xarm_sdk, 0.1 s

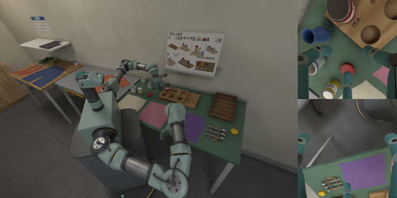R 410 -190 197, 0 0 -100, 0 100 0, 142, tips 0 -82 147, 71 41 147, -71 41 147. L 466 453 120, 16 23 -96, 45 -88 -13, 65, tips 0 41 147, 35 -20 147, -35 -20 147. Base. Camera 271 -587 892, 6 75 -66, 97 -19 -13
right.set_servo_cartesian([409.5, -190.4, 197.0, -180.0, -0.1, -180.0])
right.set_gripper_position(850)
right.move_thumb(0.0, -81.8, 146.7)
right.move_index(70.7, 40.8, 146.7)
right.move_middle(-70.7, 40.8, 146.7)
left.set_servo_cartesian([465.7, 452.5, 120.2, -172.0, -14.3, 25.3])
left.set_gripper_position(390)
left.move_thumb(0.0, 41.0, 146.9)
left.move_index(35.2, -20.3, 146.8)
left.move_middle(-34.9, -19.9, 146.9)
base.move(0.0, 0.0, 0.0)

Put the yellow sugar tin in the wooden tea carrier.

left.set_servo_cartesian([422.2, 476.1, 120.5, -171.9, -13.8, 31.8])
left.set_gripper_position(396)
left.move_thumb(0.0, 40.6, 146.6)
left.move_index(35.1, -20.2, 146.1)
left.move_middle(-35.9, -20.3, 147.1)
base.move(0.1, 0.0, 0.0)
